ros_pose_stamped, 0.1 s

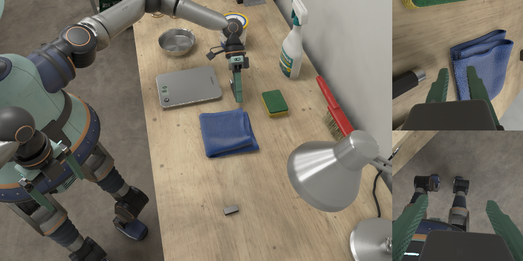R 315 -95 237, 0 0 -100, 0 -100 0, 80. L 429 492 47, 44 -55 -71, 46 -54 70, 24. Camera 786 -198 889, -38 48 -79, 83 56 -6
right_pose: {position: {x: 0.3152, y: -0.0945, z: 0.2368}, orientation: {x: -1.000, y: 0.001, z: -0.001, w: 0.000}}
right_gripper: {position: 0.0800}
left_pose: {position: {x: 0.4295, y: 0.4921, z: 0.0466}, orientation: {x: 0.870, y: 0.315, z: 0.123, w: 0.359}}
left_gripper: {position: 0.0244}

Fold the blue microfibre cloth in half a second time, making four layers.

right_pose: {position: {x: 0.3152, y: -0.0946, z: 0.2368}, orientation: {x: -1.000, y: 0.001, z: -0.001, w: 0.000}}
left_pose: {position: {x: 0.4290, y: 0.4928, z: 0.0459}, orientation: {x: 0.868, y: 0.317, z: 0.125, w: 0.361}}
